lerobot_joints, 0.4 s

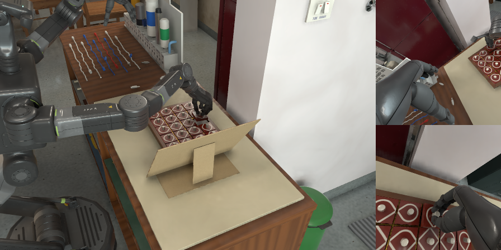R joints 95 12 -86 52 59 -74 65, 706 -96 78, -8 8 -99, 93 -34 -11, 4, tips 15 37 124, 24 56 126, 7 57 125, -10 42 56, -22 42 51. L joints 118 38 -55 98 80 -116 54, 468 187 413, 0 0 -100, -100 0 0, 96, tips 15 12 123, 21 -106 124, 4 -106 125, -13 -107 122, -28 -104 102. Torso joints 203. Base. Camera 163 -1155 926, 33 72 -61, 91 -41 1
{"right_j1.pos": 94.9, "right_j2.pos": 11.7, "right_j3.pos": -86.3, "right_j4.pos": 52.0, "right_j5.pos": 59.3, "right_j6.pos": -74.1, "right_j7.pos": 64.8, "right_grip.pos": 5, "right_thumb_x.pos": 15.2, "right_thumb_y.pos": 37.4, "right_thumb_z.pos": 124.2, "right_index_x.pos": 23.6, "right_index_y.pos": 56.1, "right_index_z.pos": 125.6, "right_middle_x.pos": 6.5, "right_middle_y.pos": 57.4, "right_middle_z.pos": 124.9, "right_ring_x.pos": -10.1, "right_ring_y.pos": 42.2, "right_ring_z.pos": 56.0, "right_little_x.pos": -21.9, "right_little_y.pos": 41.9, "right_little_z.pos": 50.8, "left_j1.pos": 118.3, "left_j2.pos": 38.0, "left_j3.pos": -55.2, "left_j4.pos": 98.2, "left_j5.pos": 79.6, "left_j6.pos": -115.5, "left_j7.pos": 54.0, "left_grip.pos": 100, "left_thumb_x.pos": 15.1, "left_thumb_y.pos": 12.0, "left_thumb_z.pos": 123.1, "left_index_x.pos": 21.1, "left_index_y.pos": -105.7, "left_index_z.pos": 124.2, "left_middle_x.pos": 4.0, "left_middle_y.pos": -106.2, "left_middle_z.pos": 125.3, "left_ring_x.pos": -12.5, "left_ring_y.pos": -106.9, "left_ring_z.pos": 121.5, "left_little_x.pos": -28.1, "left_little_y.pos": -104.4, "left_little_z.pos": 102.2, "t1.pos": 202.9, "forward.pos": 0.0, "left.pos": 0.0, "turn_left.pos": 0.0}

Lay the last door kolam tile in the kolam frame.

{"right_j1.pos": 94.9, "right_j2.pos": 12.0, "right_j3.pos": -86.3, "right_j4.pos": 52.2, "right_j5.pos": 59.3, "right_j6.pos": -74.0, "right_j7.pos": 64.7, "right_grip.pos": 0, "right_thumb_x.pos": 18.2, "right_thumb_y.pos": 53.4, "right_thumb_z.pos": 118.2, "right_index_x.pos": 21.6, "right_index_y.pos": 46.9, "right_index_z.pos": 121.7, "right_middle_x.pos": 6.0, "right_middle_y.pos": 49.2, "right_middle_z.pos": 121.0, "right_ring_x.pos": -10.1, "right_ring_y.pos": 43.2, "right_ring_z.pos": 56.0, "right_little_x.pos": -21.2, "right_little_y.pos": 41.0, "right_little_z.pos": 51.4, "left_j1.pos": 118.2, "left_j2.pos": 38.0, "left_j3.pos": -55.2, "left_j4.pos": 98.2, "left_j5.pos": 79.6, "left_j6.pos": -115.5, "left_j7.pos": 54.0, "left_grip.pos": 100, "left_thumb_x.pos": 15.0, "left_thumb_y.pos": 12.0, "left_thumb_z.pos": 123.1, "left_index_x.pos": 21.1, "left_index_y.pos": -105.7, "left_index_z.pos": 124.2, "left_middle_x.pos": 4.0, "left_middle_y.pos": -106.2, "left_middle_z.pos": 125.3, "left_ring_x.pos": -12.5, "left_ring_y.pos": -106.9, "left_ring_z.pos": 121.5, "left_little_x.pos": -28.1, "left_little_y.pos": -104.4, "left_little_z.pos": 102.2, "t1.pos": 202.9, "forward.pos": 0.0, "left.pos": 0.0, "turn_left.pos": 0.0}
